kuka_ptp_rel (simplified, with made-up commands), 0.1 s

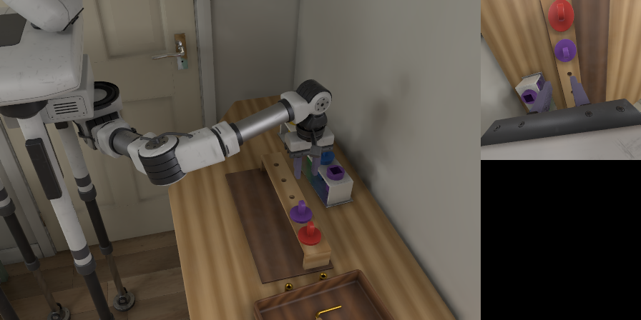R joints 70 106 -82 81 -76 100 -78, 743 -265 182, 1 0 -100, -100 -2 -1, 36. Torso joints 589. Camera 378 -1072 943, 18 75 -64, 97 -24 -1

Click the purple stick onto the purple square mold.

PTP_REL {A1 1.32, A2 -0.83, A3 -0.47, A4 0.43, A5 -0.71, A6 -0.65, A7 -1.14}
